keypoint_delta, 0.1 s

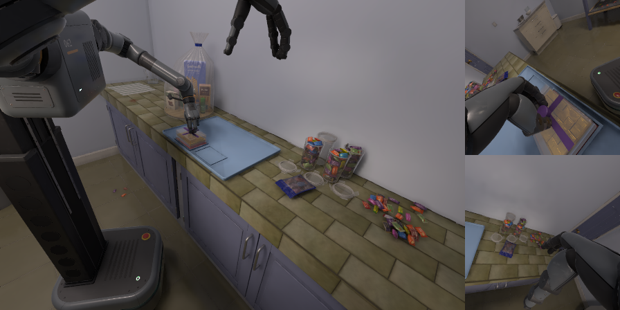R 52 53 524, 1 100 0, 98 -1 18, 96, tips 17 -11 123, 29 104 124, 6 105 125, -18 105 121. L -184 510 1021, 1 100 3, -47 -2 88, 20, tips 17 -28 123, 25 -65 124, 6 -63 124, -14 -43 56. Base. Camera 1345, 4 54 84, 100 -8 0

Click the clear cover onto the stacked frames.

R500500500t500500501i500500500m500499500r500500500 L500506500507501487493500513t502480494i499508498m500511495r500500500 B500500500
